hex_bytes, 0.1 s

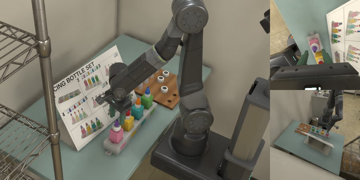R -6 1077 1065, 0 100 0, -69 0 72, 47. Base. Camera 1242, 4 65 76, 100 -6 0

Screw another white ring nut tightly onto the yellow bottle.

7558217747FC80470993A800800800
